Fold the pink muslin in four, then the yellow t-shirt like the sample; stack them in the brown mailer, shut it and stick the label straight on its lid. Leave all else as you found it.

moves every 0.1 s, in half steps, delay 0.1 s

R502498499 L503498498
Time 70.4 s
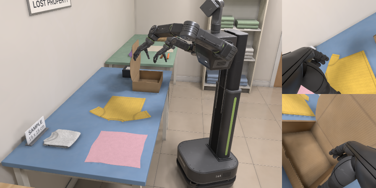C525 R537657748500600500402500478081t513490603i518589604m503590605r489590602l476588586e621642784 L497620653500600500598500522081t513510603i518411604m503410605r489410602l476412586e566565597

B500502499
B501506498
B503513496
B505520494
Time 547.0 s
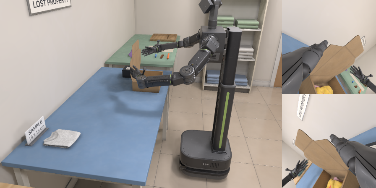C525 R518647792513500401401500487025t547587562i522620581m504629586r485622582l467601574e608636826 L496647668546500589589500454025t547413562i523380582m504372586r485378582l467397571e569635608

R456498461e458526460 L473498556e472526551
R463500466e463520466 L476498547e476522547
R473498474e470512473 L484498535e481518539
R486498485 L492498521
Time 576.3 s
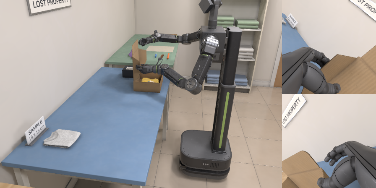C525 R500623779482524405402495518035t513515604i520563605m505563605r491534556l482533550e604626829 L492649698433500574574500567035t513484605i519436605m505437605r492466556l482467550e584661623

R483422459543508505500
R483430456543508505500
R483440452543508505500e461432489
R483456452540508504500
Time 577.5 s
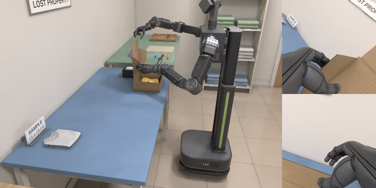C525 R490606755468581450405474519035t513515604i520563605m505563605r491534556l482533550e582598820 L492649698433500574574500567035t513484605i519436605m505437605r492466556l482467550e584661623

R487502447537508504500
R489502453533506504500
R488506461527504503500
R489520469517504501500
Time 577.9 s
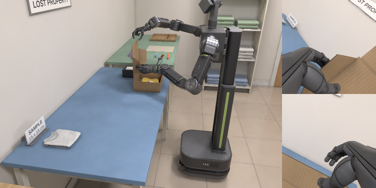C525 R487606746464589471407468516035t513515604i520563605m505563605r491534556l482533550e574592810 L492649698433500574574500567035t513484605i519436605m505437605r492466556l482467550e584661623

R488534477
R492542482
R493540488
R498528492
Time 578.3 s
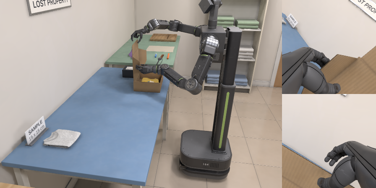C525 R484611741463590478407466516035t513515604i520563605m505563605r491534556l482533550e570593805 L492649697433500574574500567035t513484605i519436605m505437605r492466556l482467550e584661623

hold
hold
hold
hold
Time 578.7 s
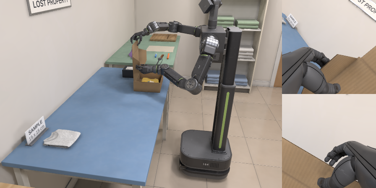C525 R484615740463590478407466515035t513515604i520563605m505563605r491534556l482533550e569595805 L492649697433500574574500567035t513484605i519436605m505437605r492466556l482467550e584661623

Rt500505500i500495500m501495500
R504500502
R504502502t500505500i500495500m500495500
R505502501500498500500t500504500i500495500m500495500
Rt500504500i500495500m500495500
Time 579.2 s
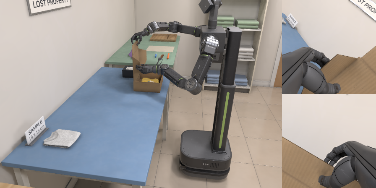C525 R484615740463590478407466515025t513520605i520558605m505558605r491534556l482533550e569595805 L492649697433500574574500567035t513484605i519436605m505437605r492466556l482467550e584661623

R504502500t500504500i500495500m500495500
R503502501t500504500i500495500m500495500
Rt500504500i500495500m500494500
Rt500505500i500494500m500494500
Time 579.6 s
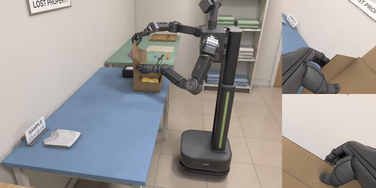C525 R484615740463590478407466515014t513525605i520551605m505552606r491534555l482533550e570595805 L492649697433500574574500567035t513484605i519436605m505437605r492466556l482467550e584661623

Rt500505500i499494500m500494500
Rt499500500i499494500m500494500
Rt500503499i499498499m500498499
Rt501513495i499495497m499496496r500500499l501500499
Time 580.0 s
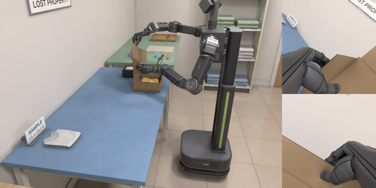C525 R484616740463590478407466514004t513527605i520544606m506544606r491534555l482533550e570595805 L492649697433500574574500567035t513484605i519436605m505437605r492466556l482467550e584661623

Rt503524490i498491495m499492494r500500498l501500498
Rt504530485i497487493m499489493r500500498
Rt503528486r500500498l500500498
Rt502524488i497488494m499490495r500500498l500500498
Rt501518492i497490495m500493496r500500498
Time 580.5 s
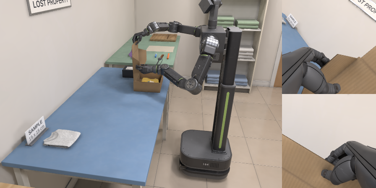C525 R484616740464591478407466515000t513532603i520543604m505542603r491535553l482533548e570595805 L492649697433500574574500567035t513484605i519436605m505436605r492466556l482467550e584661623

Rr500500498l501500498
Rt501522490i494489495m498492495r500500498
Rt501519491i496490495m498493496r500500498l500500498
Rt501518492r500501498
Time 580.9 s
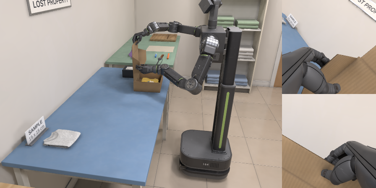C525 R484616740464590478407466515000t514532603i520543604m506542603r491534551l483533546e570595805 L492649697433500574574500567035t513484605i519436605m505436605r492466556l482467550e584661623

Rm500492496r500501498l500500498
Rr500501498l500501499
Rt502523489i495488494m499490494l500501499
R504498500500500504500t502526487i494486493r500501499
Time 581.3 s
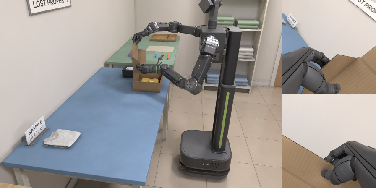C525 R484616740464590478407466515000t514532603i522543604m505542604r492535548l482534544e570595805 L492649697433500574574500567035t513484605i519436605m505436605r492466556l482467550e584661623

R506498499501500509500t502527486m498489493r500501499l500501499
R509500499501500513500t502527486
R511500498503500517500t501520491i496489495m498493496
R511500498503500521500t501518492
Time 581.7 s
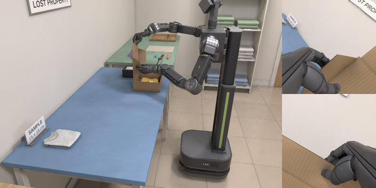C525 R485616740459589479409461515000t514532603i521543604m506542603r492536547l481535543e570596806 L492649697433500574574500567035t513484605i519436605m505437605r492466556l482467550e584661623

R512502497503500524500i496489495
R515502498504500526500e507518512
R515502498504500526500t501519491i496488494e507518512
R517504497504500526500t502522490i497486493m497490494e509520511 Le500502500
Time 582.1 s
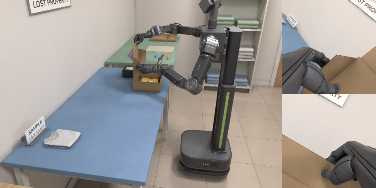C525 R486616740447582481415448514000t514532603i519544605m507543604r492536547l481535542e571599808 L492648697433500574574500567035t513484605i519436605m505437605r492466556l482467550e584661623

R517504497504500526500t502518493i498488495m497492496
R517506497504500526500t502521491i498487494m497491495 Lr500500499
R517506497504500526500t503525488i497485492m498489493
R517508497503500524500t503526486i495484491m501488492
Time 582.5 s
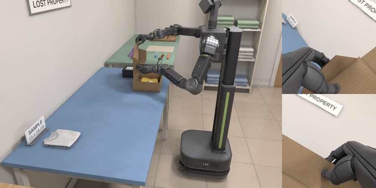C525 R488616739435574483424436512000t514532604i522544605m502542604r492536547l481535542e573603810 L492649697433500574574500567035t513484605i519436605m505437605r492466555l482467550e584661623

R517508497503500524500
R517508497504500523500t502525487
R515510498503500521500
R514510496503500521500 Lr500500501
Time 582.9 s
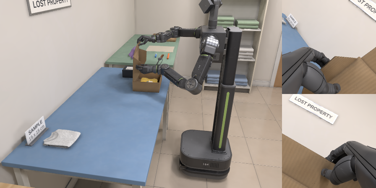C525 R491617739425564484434426511000t515533603i521544605m505542604r492536547l481535542e574608811 L492649697433500574574500567035t513484605i519436605m505437605r492466555l482467550e584661623

R512512497502500520500
R512514497503500517500
R512514497502500515500
R511516498502500515500e504520500
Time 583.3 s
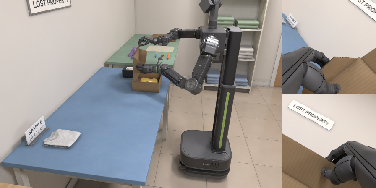C525 R493618739419556485442419510000t515533603i521545605m505542604r492536547l481535542e575612812 L493648697433500574574500567035t513484605i519436605m505437605r492466556l482467550e584661623

R510518497502498515500t500524488i494482491e503518498
R510518497503498512500
R510520497503498512500
R508518498502500511500
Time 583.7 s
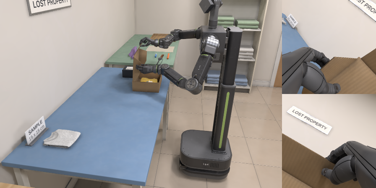C525 R495619738414549486450414508000t514534603i521545605m505543604r492536547l481535542e576615812 L493648697433500574574500567035t513484605i519436605m505437605r492466556l482467550e584661623

R506518499501500509500
Rt500522489i495481490m499486491
hold
hold
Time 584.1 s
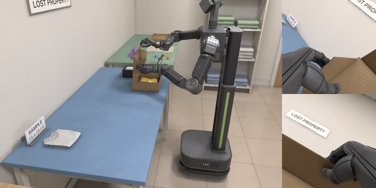C525 R497620738411544487454411508000t514535603i520545605m505544604r492536547l481535542e577617812 L493648697433500574574500567035t513484605i519436605m505437605r492466556l482467550e584661623

hold
R500514500500498500500
R502518499499498503500
R504522500499498503500 Lr500500499
R503524501499498503500t501521490m499485490
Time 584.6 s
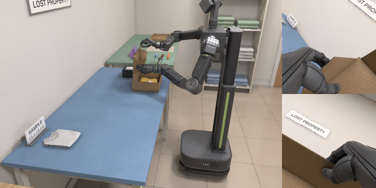C525 R497620738411543486456411507000t514535603i519545605m505544604r492536546l481535542e577618812 L493648697433500574574500567035t513484605i519436605m505437605r492466556l482467550e584661623

R503524501499498503500
R503524501500500504500 Lr500500501
R503522501 Lr500500501
R504520500502500503500
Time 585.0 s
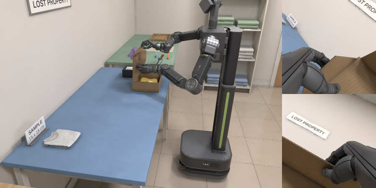C525 R498623738410540486458409507000t513533603i519543604m504543603r492536547l481535542e578620812 L492649697433500574574500567035t513484605i519436605m505436605r492466555l482467550e584661623

R505520501502500503500t501523488i497484492
R505520501500500504500
R505520501500500504500
R504516500 Lm501501500
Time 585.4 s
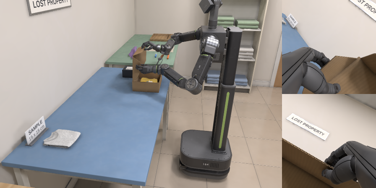C525 R499625737408538486461408506000t513533604i519542604m504543603r492536547l481535542e578623812 L492648697433500574574500567035t513484605i519436605m505436605r492466556l482467550e584661623

R503512501501500502500 Lm500501500
hold
hold
Rt502525487i497487492m499487492
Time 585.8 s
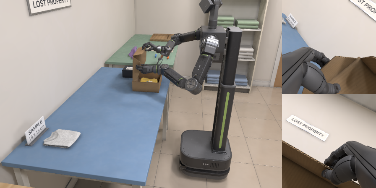C525 R500627737408536486463407506000t512532604i519541604m504543603r492536547l481535542e579624811 L492648697433500574574500567035t513484605i519436605m505437605r492466556l482467550e584661623

hold
R501508502t501515494i498492496m500493496
R504516502500502496500t500501499i500499500m499499499
R507522500t500499500i501501500m499500500
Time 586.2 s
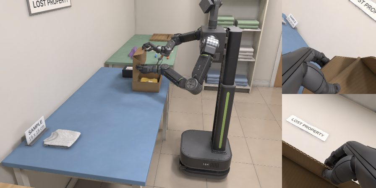C525 R500627737408536486463407506000t512532604i518542604m506543603r492536547l481535542e579624811 L492648697433500574574500567035t513484605i519436605m505437605r492466556l482467550e584661623

R510524501500502496500t500498500i501501500m499501500e508524498
R510526501500502496500t500498500i500501500m500501500e511526498
R507526500500502493500t500497500i500501500m500501499e508522498
R504524500t500493500i500509500m499507500r500500501l500500501
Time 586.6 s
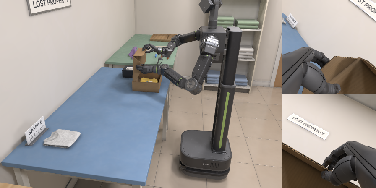C525 R501630737408538487461408507004t512530604i520545605m505547604r492536547l481535542e580627811 L492649697433500574574500567035t513484605i519436605m505437605r492466556l482467550e584661623

R503522501500500493500t500490500i500515499m499512500r500498505l501498504
R501522502499500491500i500516499m499512500r500499504l500499503
R501522502498500489500i499512499m500509500r500497504l501499505
R501520502498500489500t500498501i499506500r500498503
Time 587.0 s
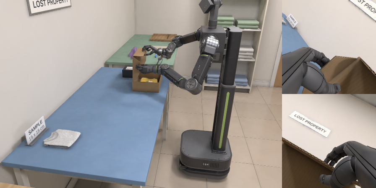C525 R502634737410541487458409507028t512521604i520560604m505562605r492535551l482534545e581629811 L492649697433500574574500567035t513484605i519436605m505437605r492466556l482467550e584661623

R501518502498500489500m500498501r500499503l500499503
R498518501499502491500i500498501m500495501
R498518501499502491500i500496501m500492500l500500501
R498518501499500491500i501495501m500490499r500501501
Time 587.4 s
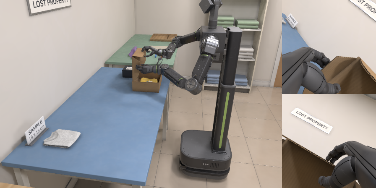C525 R502637737412545486454412507037t512519605i519567605m505570606r492533554l482533549e581630811 L492648698433500574574500567035t513484605i519436605m505437605r492466556l482467550e584661623

Ri501495501m500488499
Ri500496500m500487498
Rm500487498r500500501
Rm500488498
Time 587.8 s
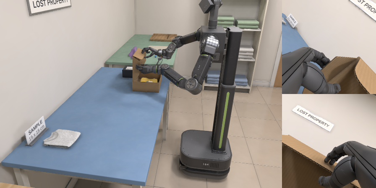C525 R502639737413548486451413508032t512519605i520561606m505565606r492534555l482533550e581630811 L492648698433500574574500567035t513484605i519436605m505437605r492466556l482467550e584661623

Rm500489498
hold
Rm499492498
hold
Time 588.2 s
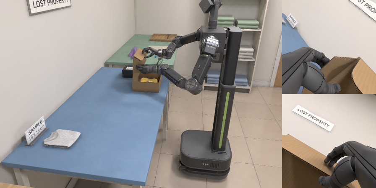C525 R502639737413548486451413508028t512519605i519560605m506559605r492534556l482533550e581630811 L492649697433500574574500567035t513484605i519436605m505437605r492466556l482467550e584661623

Rm499494498
R500500500
R503492501500502500500m500495498
R504484500499502503500m500496498
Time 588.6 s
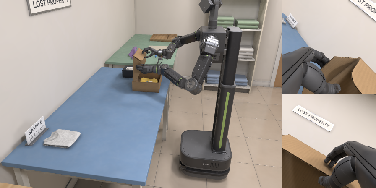C525 R502639737413548486451413508027t512519605i519560605m505557605r492534556l482533550e581630811 L492649697433500574574500567035t513484605i519436605m505437605r492466556l482467550e584661623

R504476500499500503500m500497499e496490500
R506468499499500503500m500498499e493482504
R506458499m500499500e491474505
R509454499498500501500m499500500e496484505
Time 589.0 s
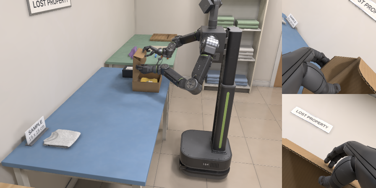C525 R503635737413546486452413508027t512519605i519560605m505556604r492534556l482533550e581629811 L492649698433500574574500567035t513484605i519436605m505437605r492466556l482467550e584661623

R510456501496500500500m500501501e505500504
R516462507488502500500m500501501e512514505
R525468515482502497500m500501501e520518509
R529476522477504497500m500502500e526526512
